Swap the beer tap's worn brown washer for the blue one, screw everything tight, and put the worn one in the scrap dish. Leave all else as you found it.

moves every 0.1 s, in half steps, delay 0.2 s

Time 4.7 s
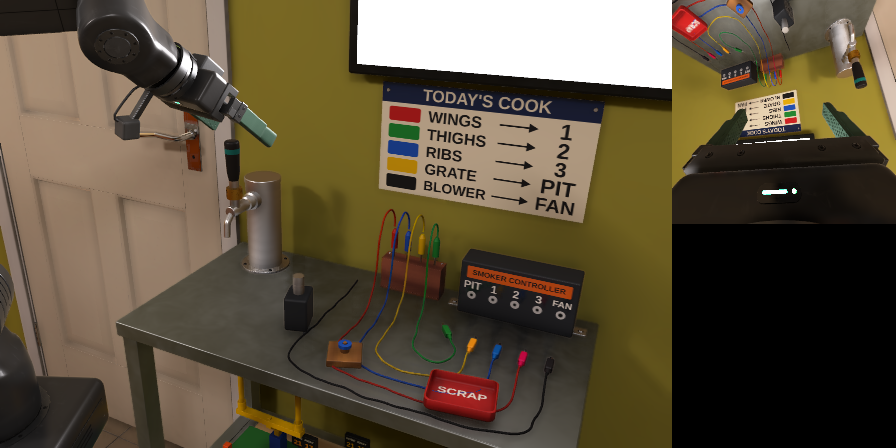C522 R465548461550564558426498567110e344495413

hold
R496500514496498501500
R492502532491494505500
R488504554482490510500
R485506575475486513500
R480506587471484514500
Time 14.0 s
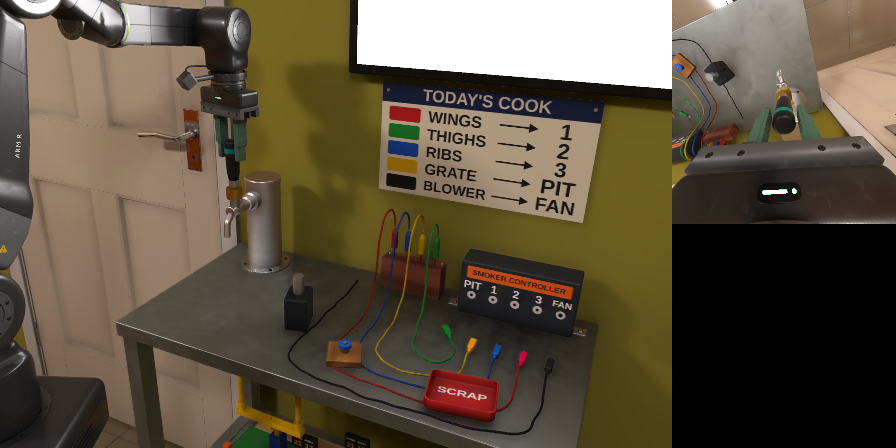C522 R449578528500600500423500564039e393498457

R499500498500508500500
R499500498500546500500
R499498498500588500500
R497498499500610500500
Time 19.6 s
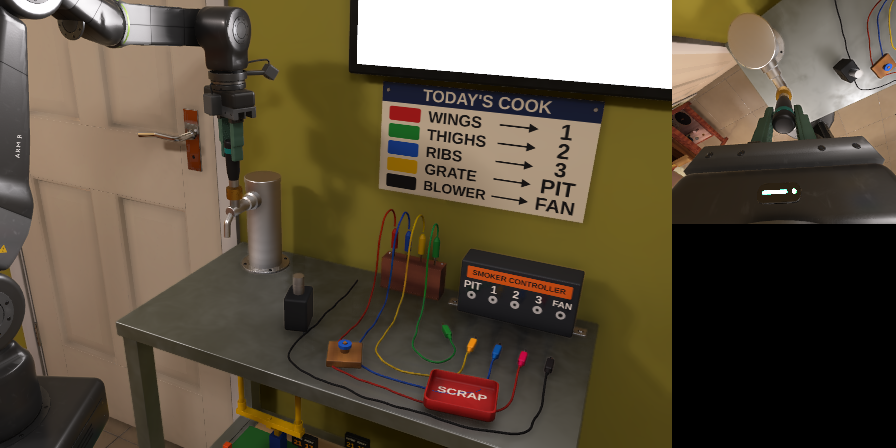C522 R449578528500600500570499429028e393498458

R497498499501388502500
R497498499501388502500
R497498499501388502500
R497498499501388502500
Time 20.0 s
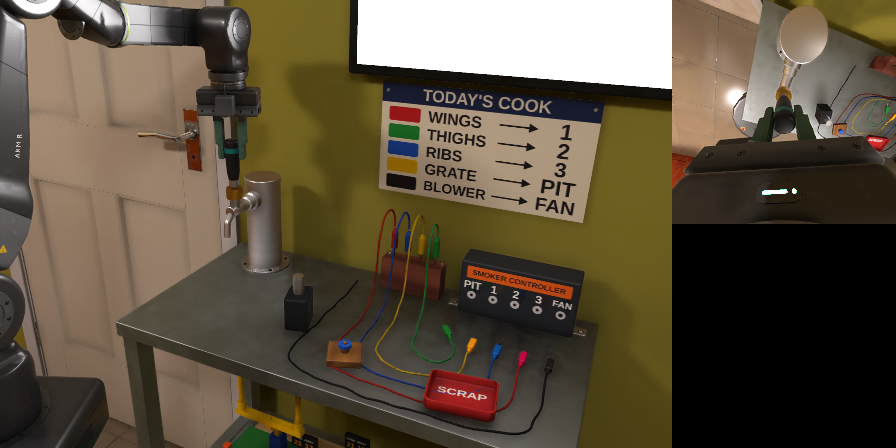C522 R449578528501600500600499505028e393498458

R497498499500388500500
R497498499498386501500
R497498499498386501500
R497498499498388501500
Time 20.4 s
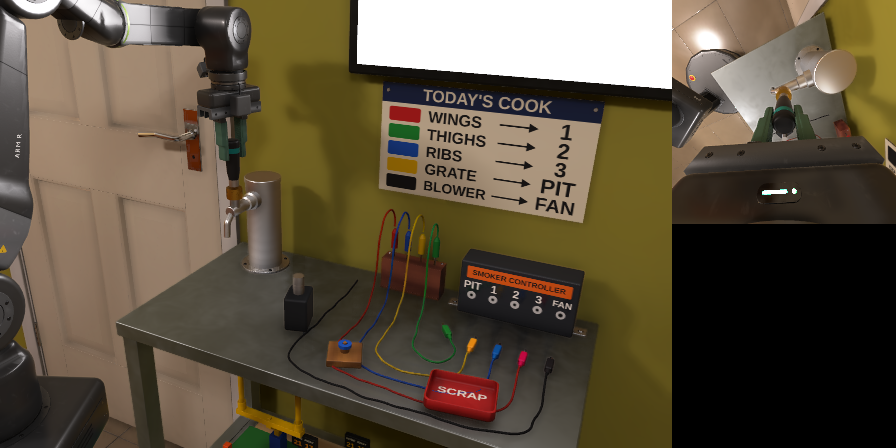C522 R449578528501600500564499577028e393498457

R497498499498388501500
R497498499498388501500
R497498499500388500500
R497498499500394500511
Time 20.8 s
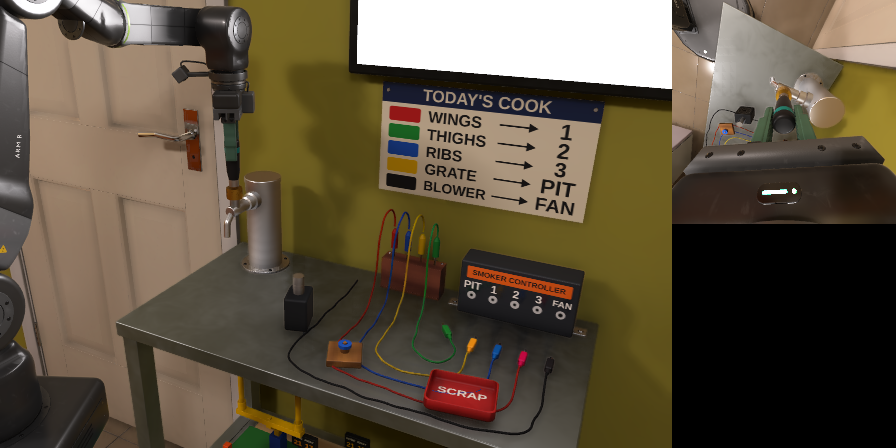C522 R449578528500600501475500597028e393498458

R497498499500432500500
hold
hold
R499498496500508500500
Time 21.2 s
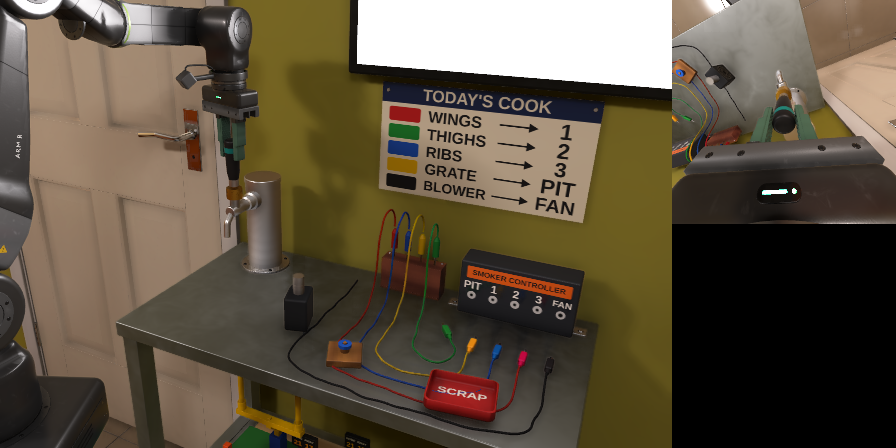C522 R449578529500600500425499566039e393498458

R499498496500546500500
R497498499500588500500
R497500499500608500500
R497500499500612500500
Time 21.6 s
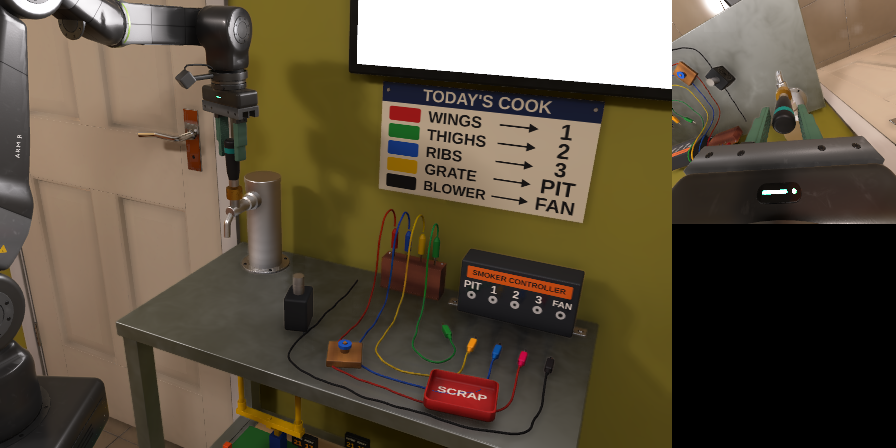C522 R449577528500600500434499575039e393498458

R499498498498614501500
R499498498498612501500
R499498498499612498500
R497498499499612498500
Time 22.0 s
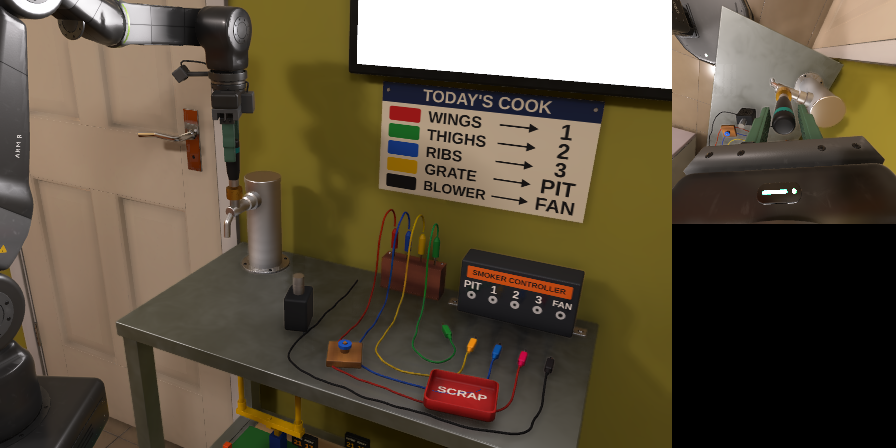C522 R449578528500600500509500600039e393498458

R497498499500612500500
R497500499500612500500
R497498499500614500500
R497498499500614500500
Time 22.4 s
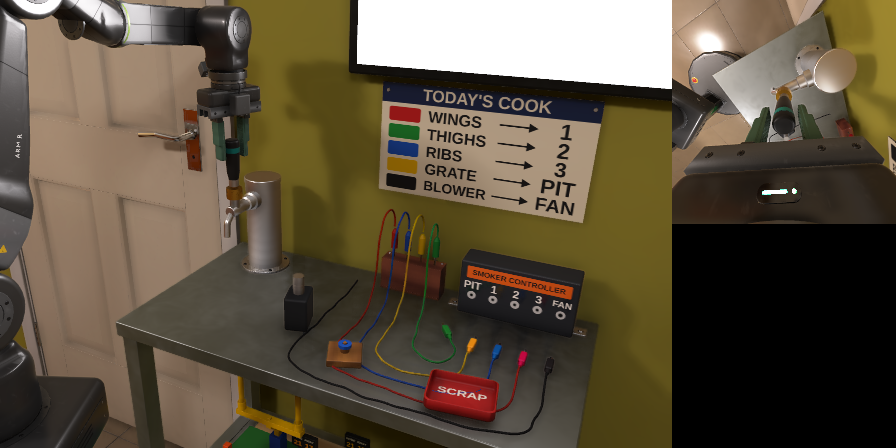C522 R449578528500600500580500560039e393498458

R499498498500612500500
R499500496500612500500
R497498497500612500500
R497498499500612500500
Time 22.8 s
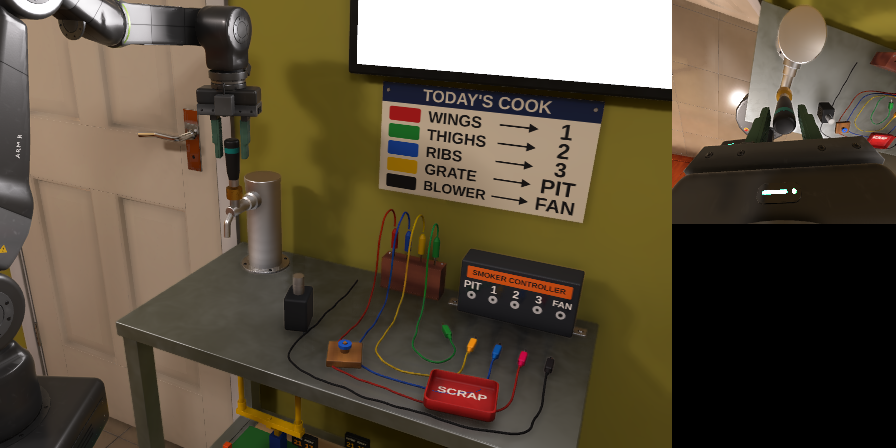C522 R449578529500600500598500481039e393498458

R499498498500612500500
R499500498500612500500
R497498499500612500500
R497498499500612500500
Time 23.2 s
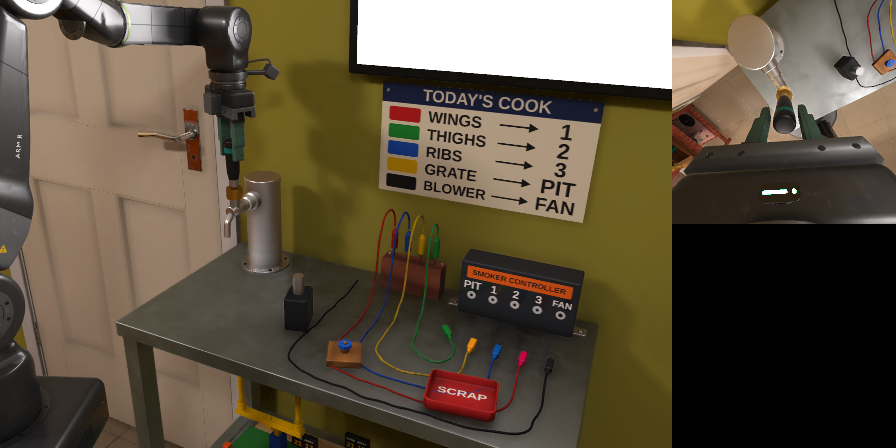C522 R449578528500600500552500414039e393498458

R497498499500612500500
R499498498499612498500
R499498498499612498500
R497500499500614500500
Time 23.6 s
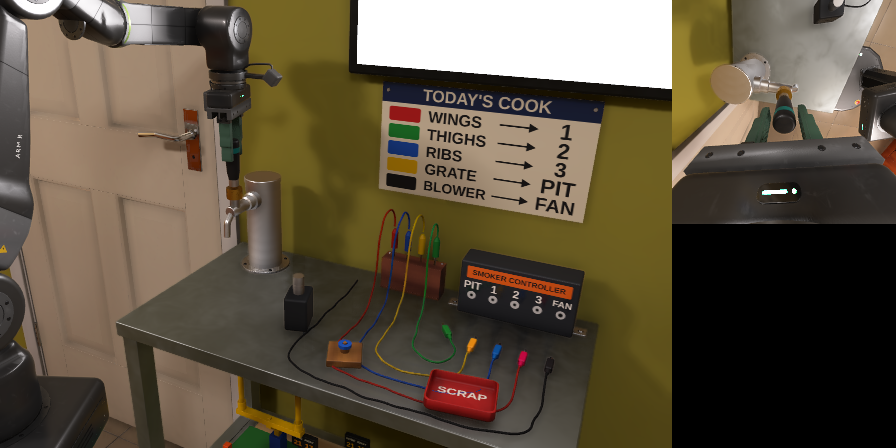C522 R449578528499600500471500404039e393498458

R497500499502614499500
R499498498500612500500
R499498496500612500500
R497498499500604500500
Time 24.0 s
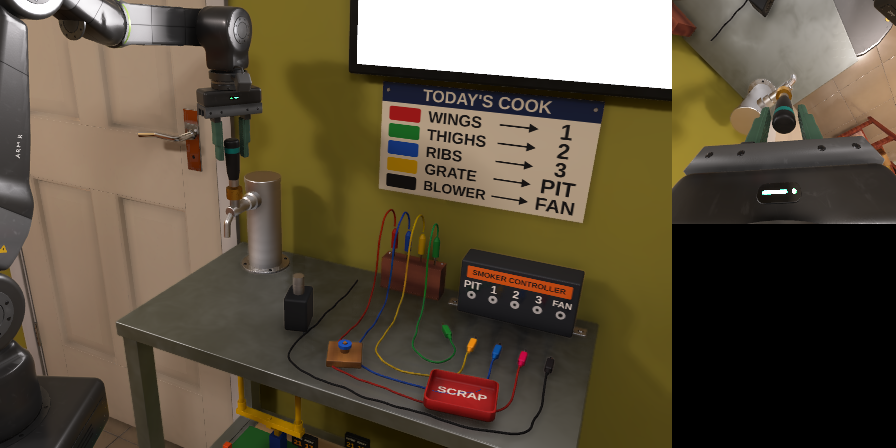C522 R449578529500600500409500458039e393498458

R497498499500566500500
R497498499500524500500
hold
R499498498499500498461
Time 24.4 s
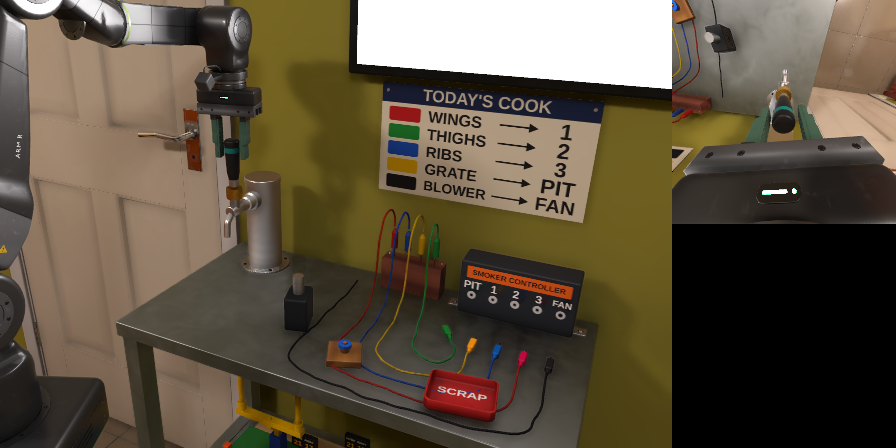C522 R449578528499600500403500525039e393498458

hold
hold
hold
hold
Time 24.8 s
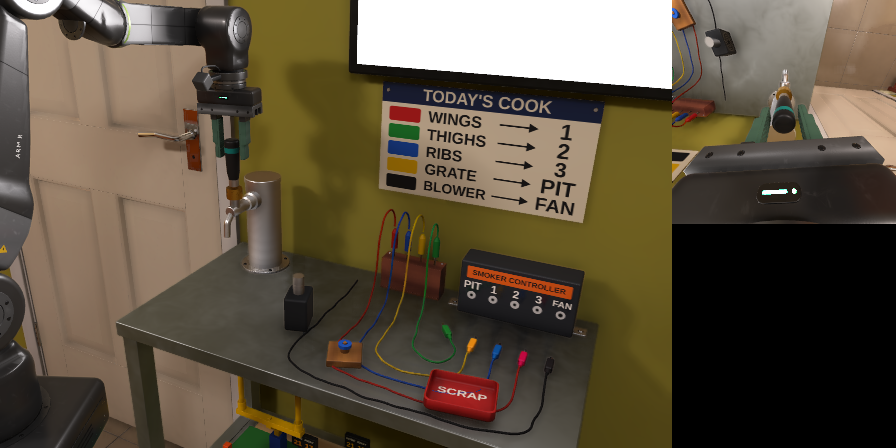C522 R449578528500600499404500527039e393498458

hold
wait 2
R497498497502454499500
R497496497500406500500
R497494499501388502500
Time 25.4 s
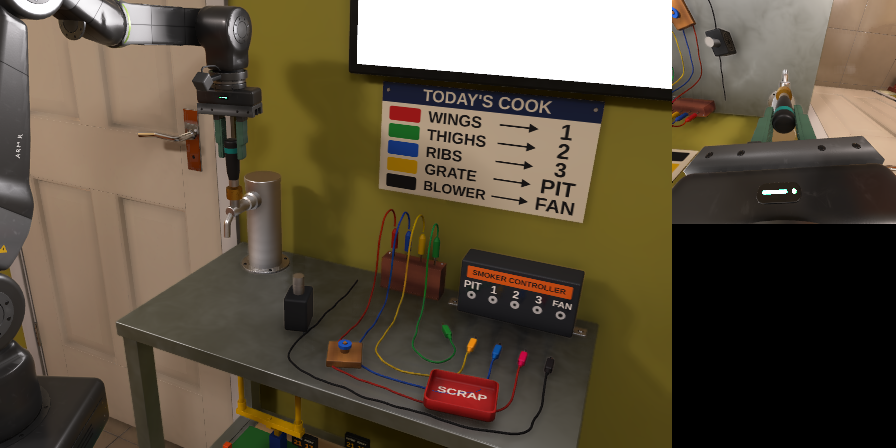C522 R449578528500600500403500523028e393498458

R497494497501388502500
R497494499501388502500
R497494499501388502500
R499494498501386502500
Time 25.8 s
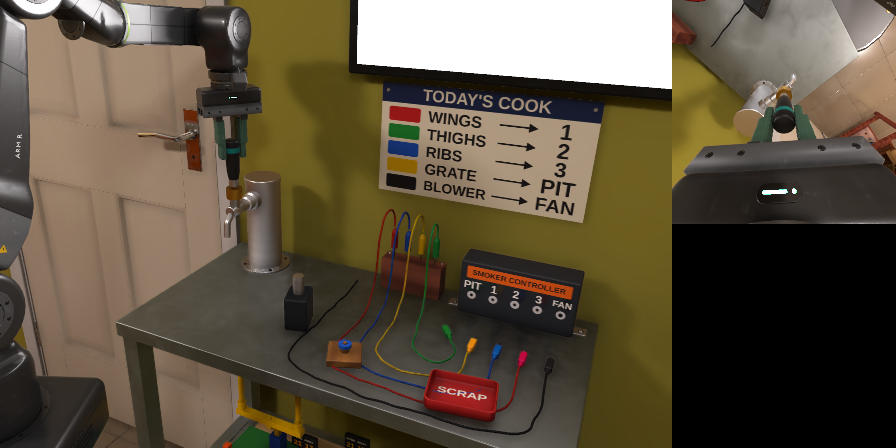C522 R449578528500600500416500445028e393498458

R499494498501386502500
R499494498500388500500
R499494498500388500500
R499494498500388500500
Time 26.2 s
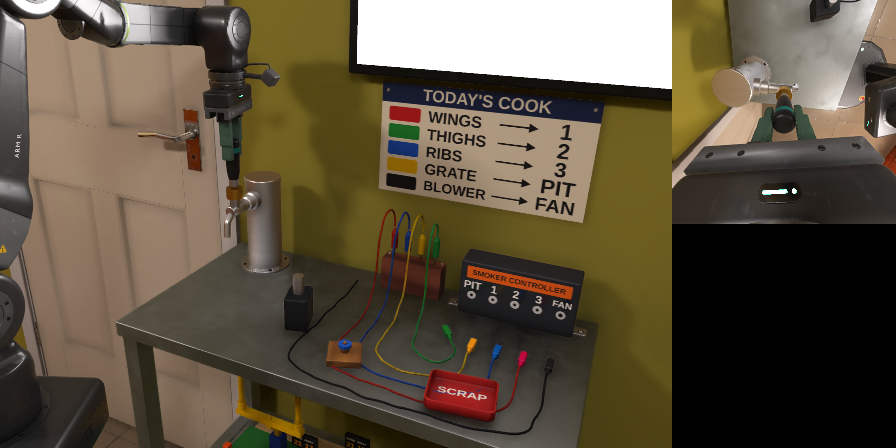C522 R449577528500600500485500401028e393498458

R499494498500388500500
R499494498500388500500
R497494499500386500500
R498494501500386500500
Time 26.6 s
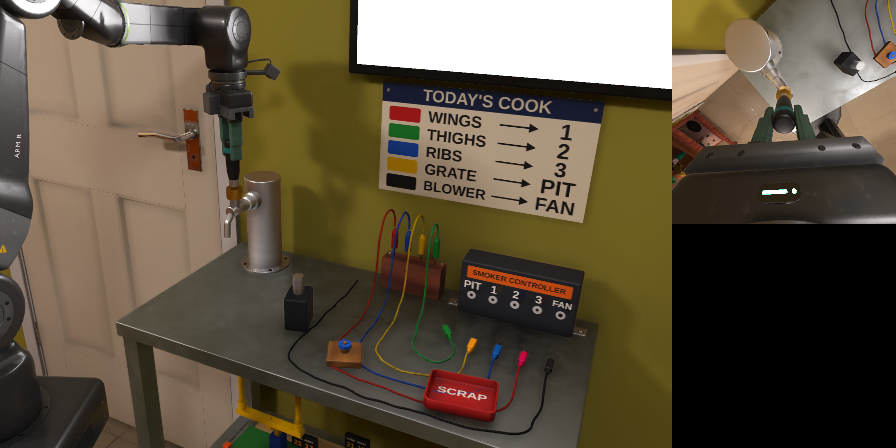C522 R449577528500600500563500422028e393498457

R498494501500388500500
R498494501500388500500
R498494501500388500500
R498494501500388500500
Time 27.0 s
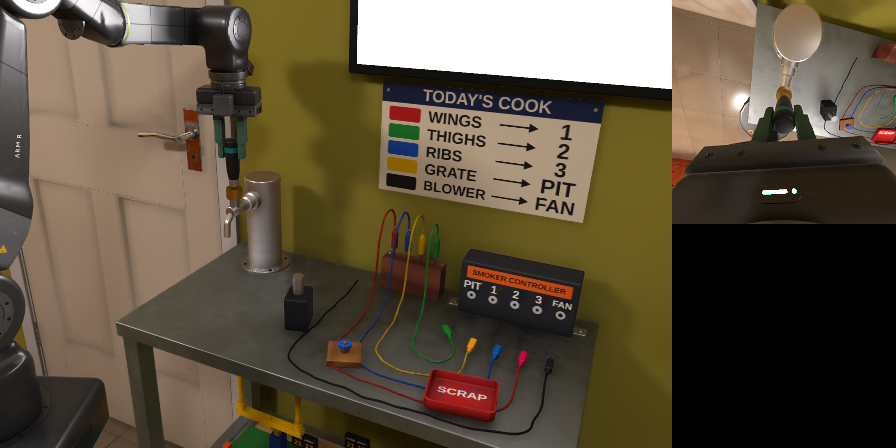C522 R449577528500600500600500495028e393498458

R498494501500386500500
R497494499500386500500
R497494499500388500500
R497494499500388500500
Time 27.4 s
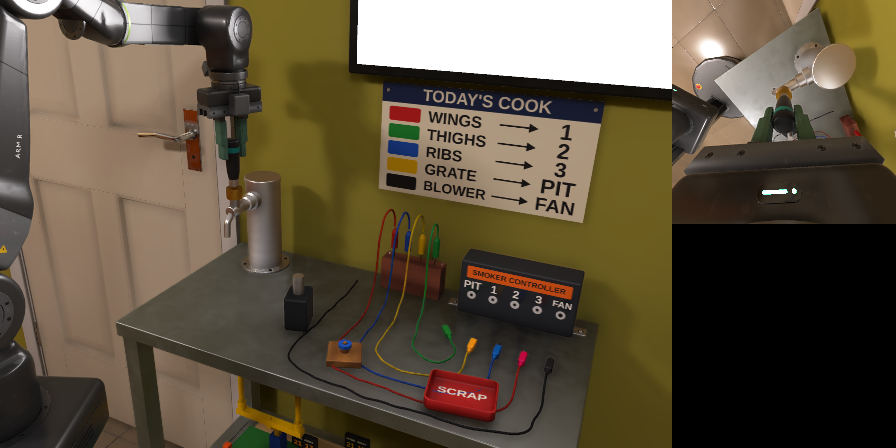C522 R449577528500600500571500571028e393498458

R497494499500388500500
R496494499500388500500
R496494499500386500500
R497494499500386500500
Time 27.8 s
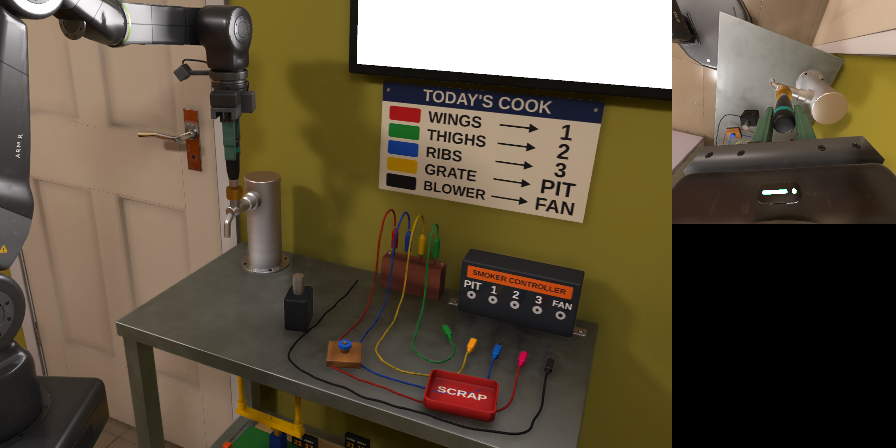C522 R449577528500600500495500600028e393498458

R497494499500396500500
R497494499500434500500
hold
R497494497500496500500
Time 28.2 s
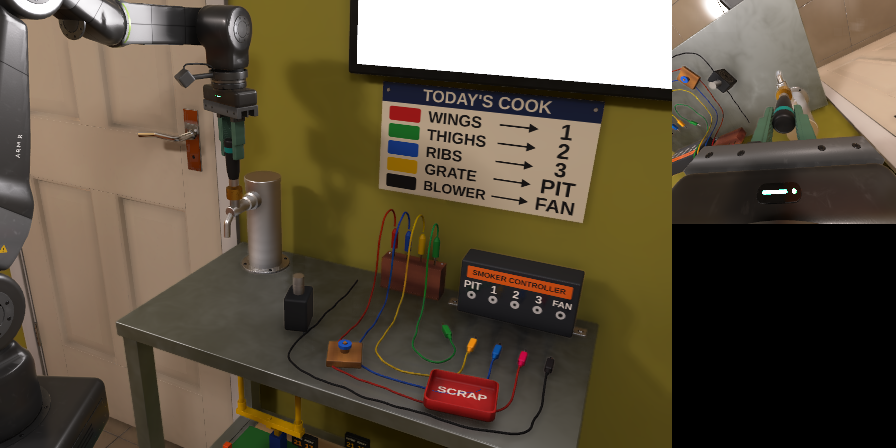C522 R449577528500600500427500568028e393498458

hold
R497494499500500500511
hold
hold
R497494497
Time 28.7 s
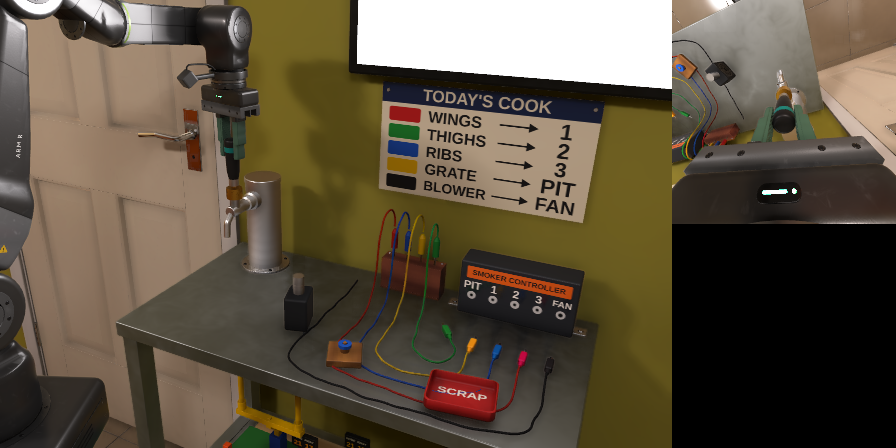C522 R449577528500600500424500565028e393498458

R497498497500508500500
R497500497500546500500
R497500499500588500500
R499500498500608500500
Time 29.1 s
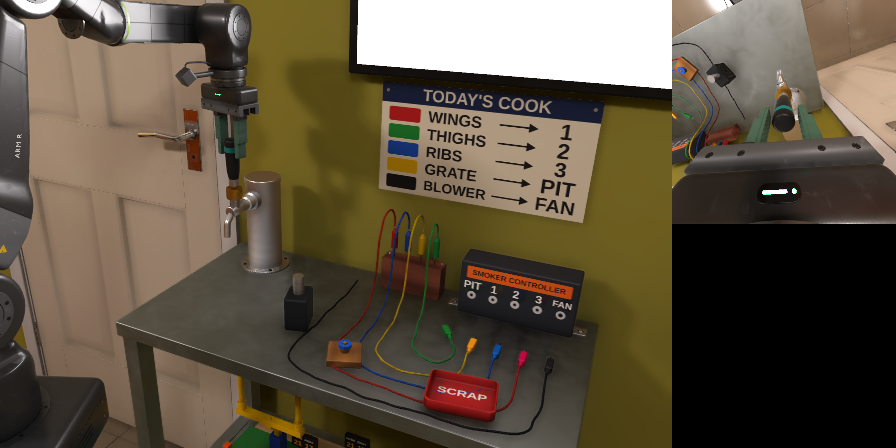C522 R449576528500600500428500569039e393498458

R499500498500612500500
R497500499500612500500
R497498499500612500500
R499498498500612500500
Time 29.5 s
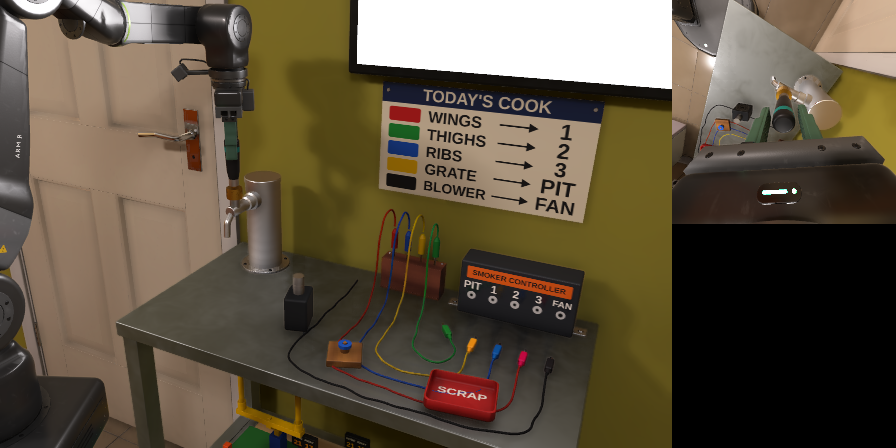C522 R449577528500600500499500600039e393498458

R499498498500614500500
R497500499500614500500
R497500499500612500500
R497498497500612500500
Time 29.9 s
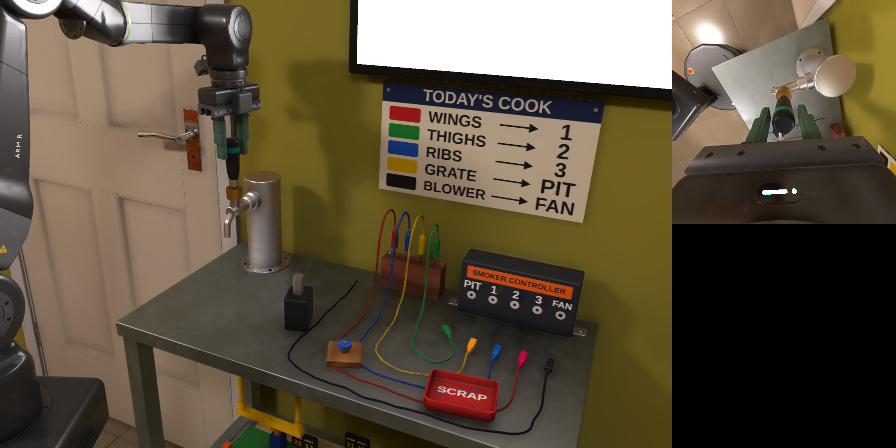C522 R449577528500600500573500568039e393498458

R499498496500612500500
R499498498500612500500
R499500498500612500500
R497500499500612500500
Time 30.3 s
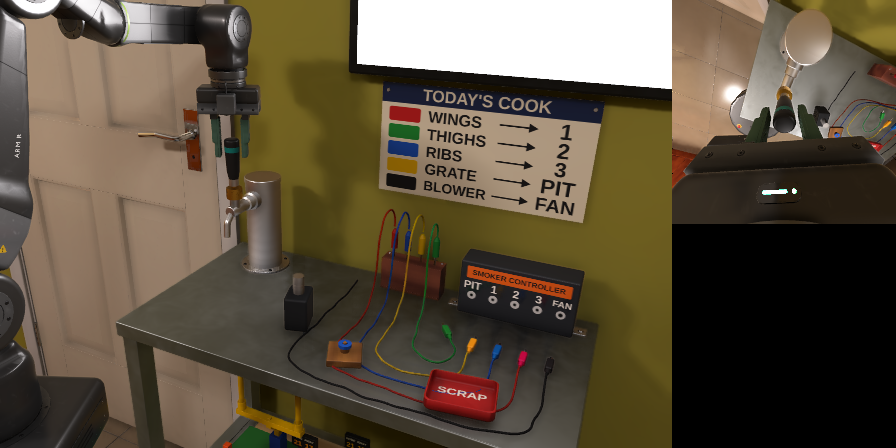C522 R449577528500600500600500491039e393498457

R497498499500612500500
R497498499500612500500
R497498499500612500500
R499500498500614500500
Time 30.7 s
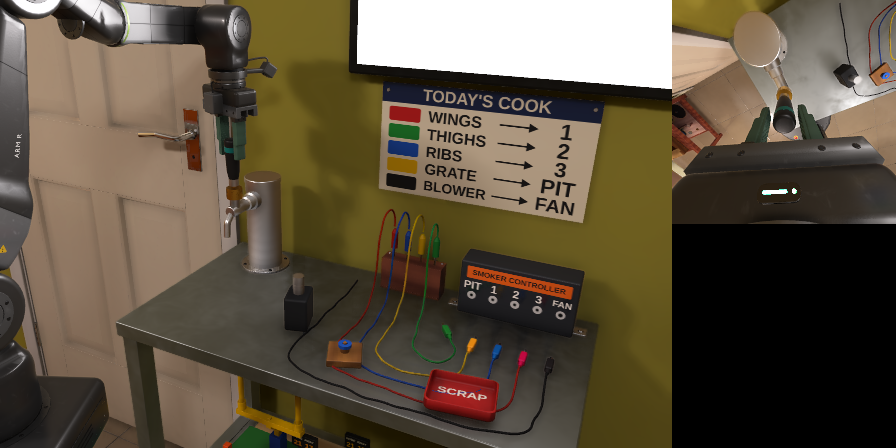C522 R449577528500600500561500420039e393498458

R499500498500614500500
R499500498500612500500
R497498499500612500500
R497498499500612500500
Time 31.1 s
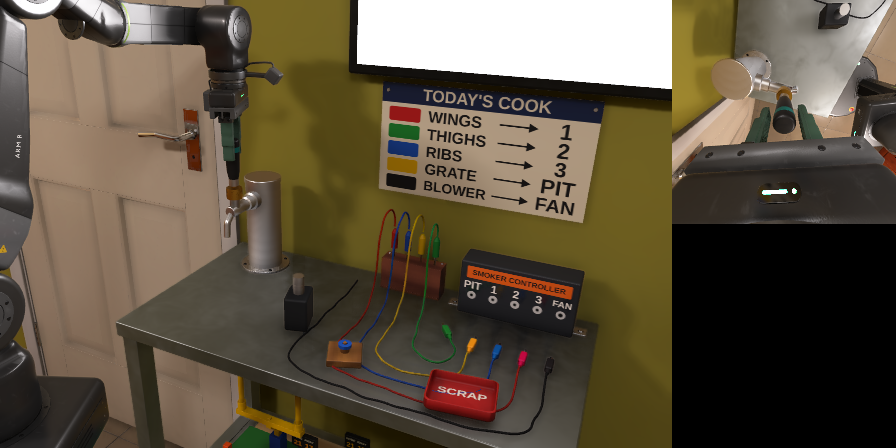C522 R449577528500600500471500404039e393498458

R497498499500612500500
R497498499500612500500
R499500496500612500500
R499500496500612500500
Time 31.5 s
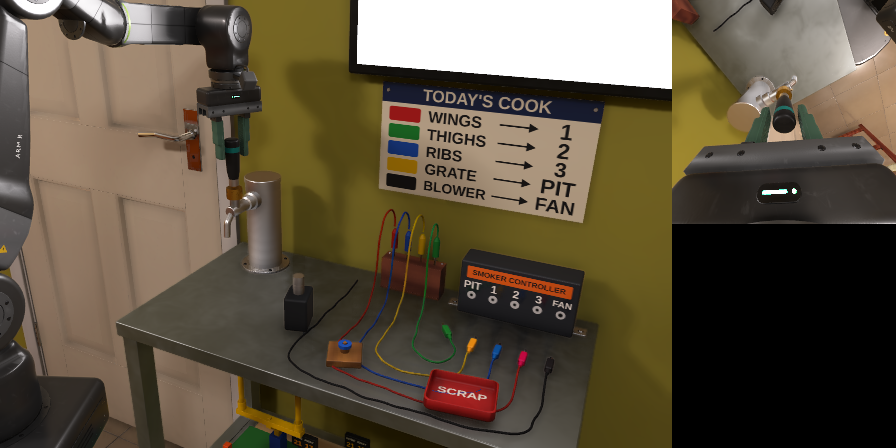C522 R449577529500600500415500448039e393498458

R499498498502606499500
R497498499501566497500
R497498499500524500500
hold
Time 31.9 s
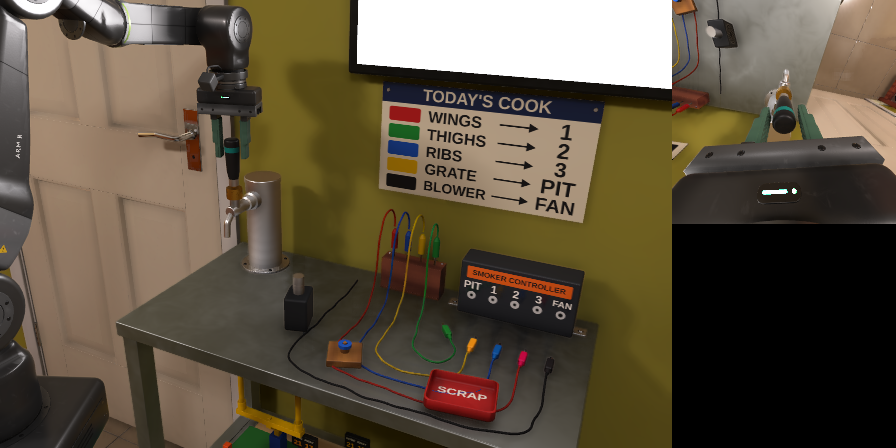C522 R449577528500600500403500523039e393498458

R499498498500500500461
hold
hold
hold
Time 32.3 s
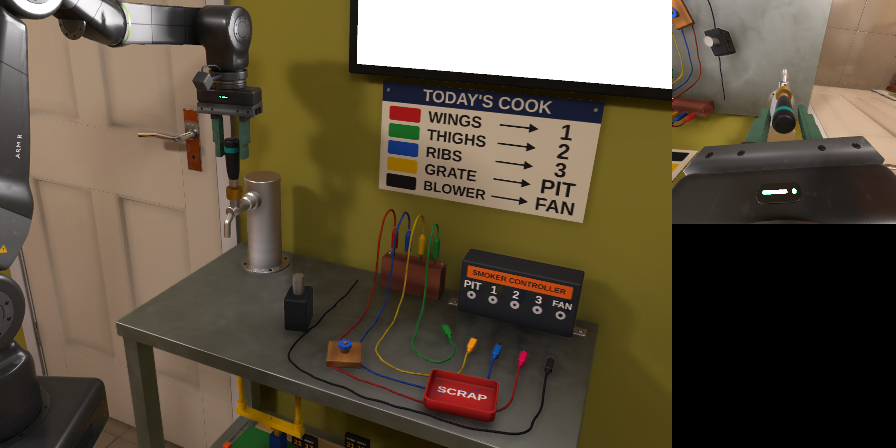C522 R449577528500600500404500527039e393498458

hold
hold
R497498499500454500500
R497496499500406500500
R497496499500388500500
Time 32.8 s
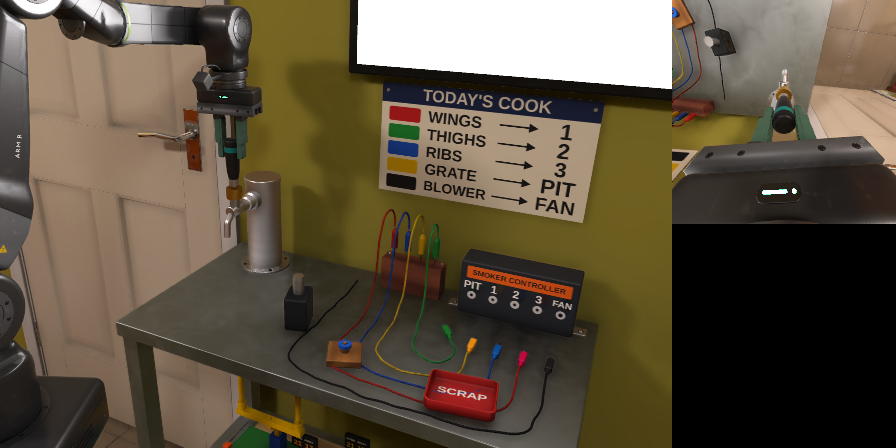C522 R449577528500600500403500523028e393498458

R497494499500388500500
R497494499500388500500
R497494499500388500500
R497494499500388500500
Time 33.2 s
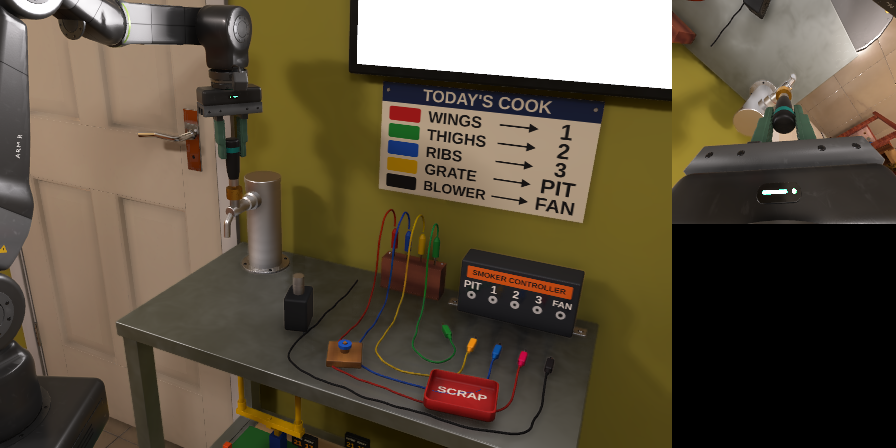C522 R449577528500600500417500445028e393498458

R497494499500388500500
R497494499500388500500
R497494499500386500500
R497494499500386500500
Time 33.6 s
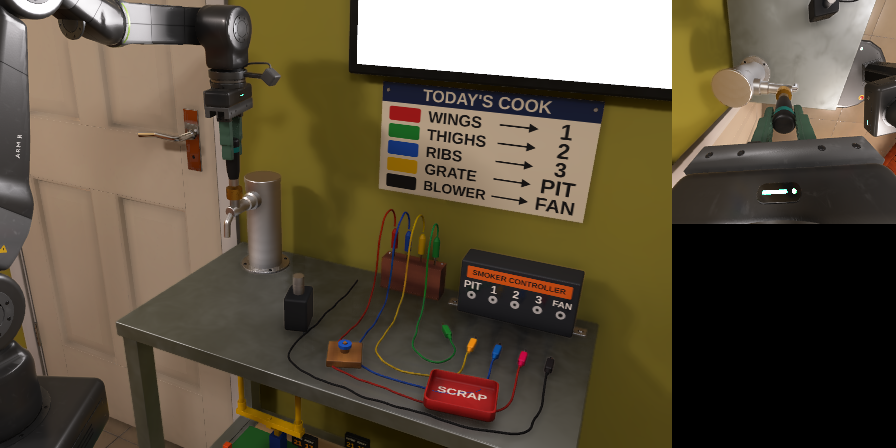C522 R449577528500600500485500401028e393498458

R497494499501388502500
R497494499501388502500
R497494499500388500500
R497494499501388502500
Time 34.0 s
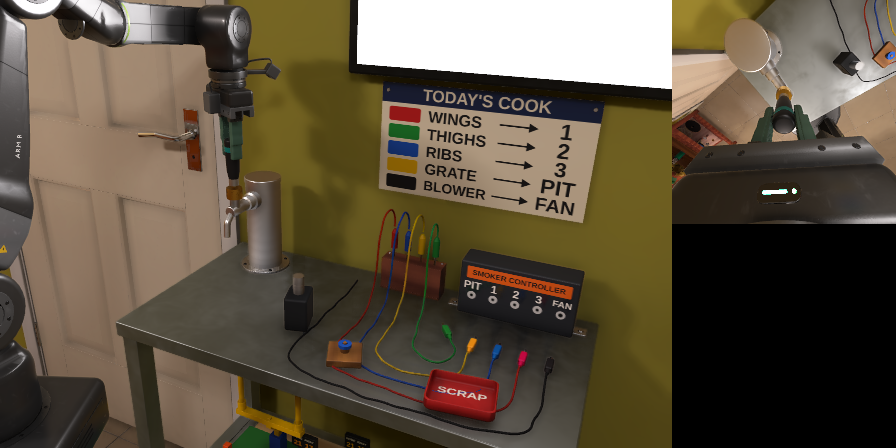C522 R449577528500600500563500422028e393498458

R497494499501388502500
R497494499500386500500
R497494499501386502500
R497494499501388502500
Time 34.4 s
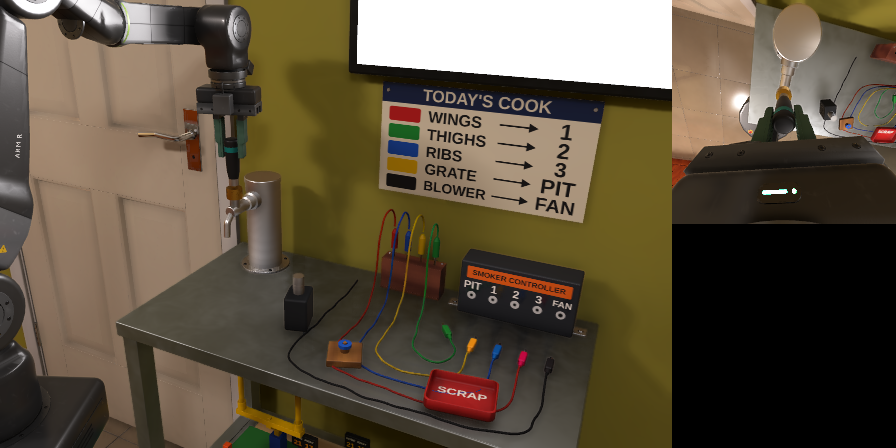C522 R449577528500600500600500495028e393498458

R497494499500388500500
R497494499500388500500
R497494499500388500500
R497494499500388500500
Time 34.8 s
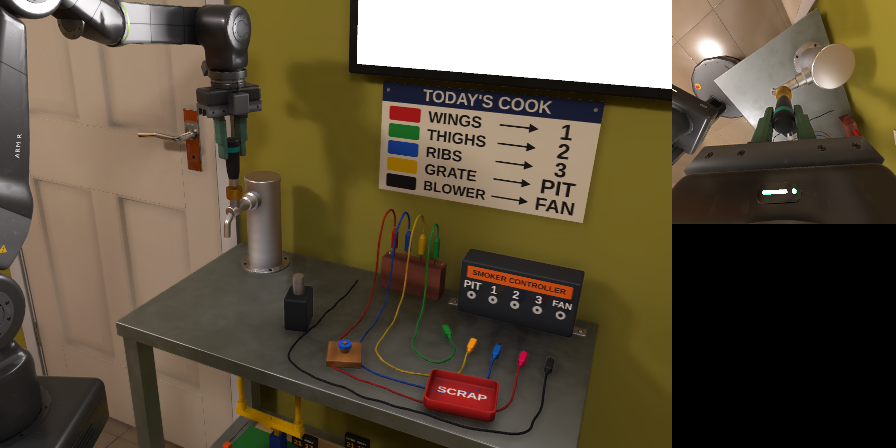C522 R449577528500600500571500571028e393498457

R497494499500388500500
R497494499500388500500
R497494499500386500500
R497494499500386500500
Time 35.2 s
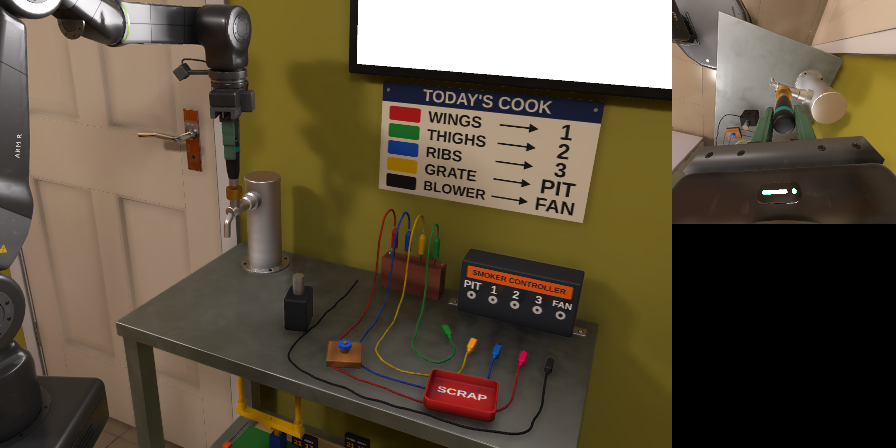C522 R449577528500600500496500600028e393498457

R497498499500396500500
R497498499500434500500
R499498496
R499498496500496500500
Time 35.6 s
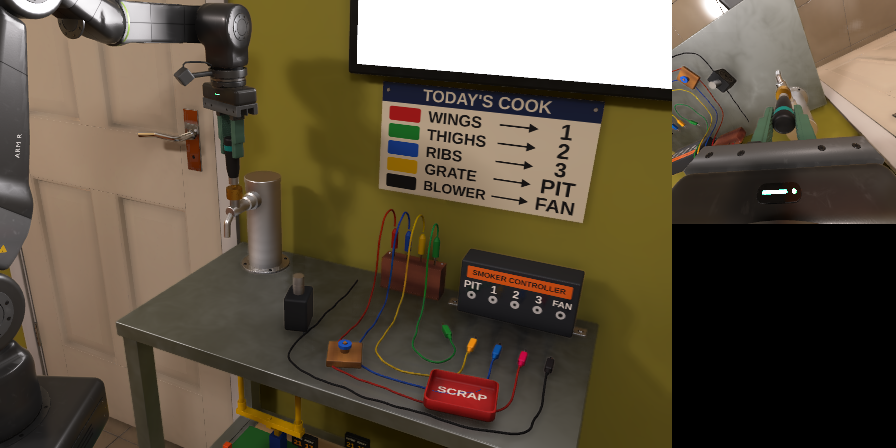C522 R449576529500600500427500568028e393498458

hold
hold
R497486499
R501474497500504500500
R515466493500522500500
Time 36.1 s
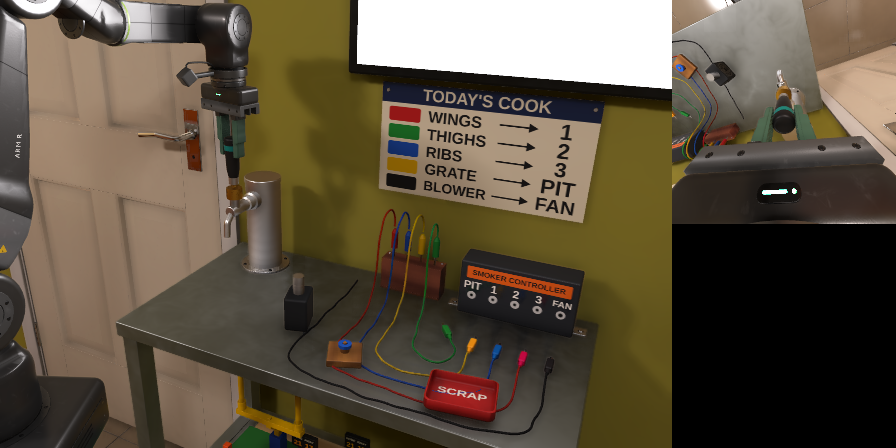C522 R449576528500600500424500565028e393498458

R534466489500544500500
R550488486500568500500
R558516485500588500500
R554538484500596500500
